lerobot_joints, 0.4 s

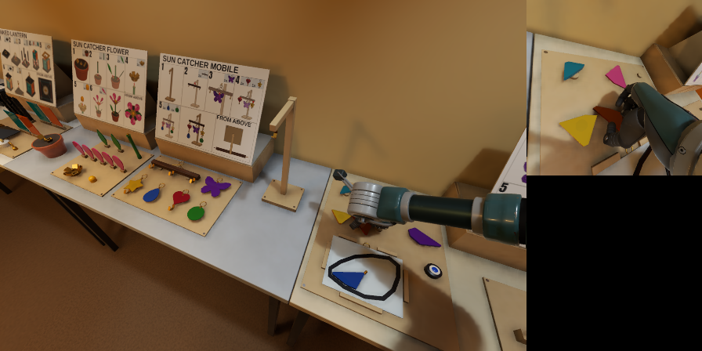R joints 97 26 -125 98 -126 72 -52, 588 -98 8, 5 7 -100, 77 -64 -1, 21, tips 16 22 106, 17 72 108, 6 43 74, -9 40 66, -22 39 59. Torso joints 612. Base. Camera 129 30 571, 65 28 -70, 40 -92 0
{"j1.pos": 97.2, "j2.pos": 26.2, "j3.pos": -125.0, "j4.pos": 98.3, "j5.pos": -125.9, "j6.pos": 71.6, "j7.pos": -51.8, "grip.pos": 22, "thumb_x.pos": 16.5, "thumb_y.pos": 21.8, "thumb_z.pos": 106.3, "index_x.pos": 16.7, "index_y.pos": 71.7, "index_z.pos": 107.9, "middle_x.pos": 6.2, "middle_y.pos": 43.2, "middle_z.pos": 74.1, "ring_x.pos": -9.5, "ring_y.pos": 39.9, "ring_z.pos": 66.2, "little_x.pos": -21.6, "little_y.pos": 39.4, "little_z.pos": 59.2, "t1.pos": 612.2, "forward.pos": 0.0, "left.pos": 0.0, "turn_left.pos": 0.0}

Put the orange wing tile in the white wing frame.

{"j1.pos": 96.6, "j2.pos": 23.9, "j3.pos": -125.6, "j4.pos": 95.4, "j5.pos": -122.8, "j6.pos": 73.1, "j7.pos": -55.7, "grip.pos": 22, "thumb_x.pos": 16.2, "thumb_y.pos": 22.3, "thumb_z.pos": 106.1, "index_x.pos": 16.6, "index_y.pos": 71.9, "index_z.pos": 107.9, "middle_x.pos": 6.2, "middle_y.pos": 43.2, "middle_z.pos": 74.2, "ring_x.pos": -9.5, "ring_y.pos": 39.9, "ring_z.pos": 66.3, "little_x.pos": -21.4, "little_y.pos": 39.4, "little_z.pos": 59.2, "t1.pos": 612.2, "forward.pos": 0.1, "left.pos": 0.0, "turn_left.pos": 0.0}
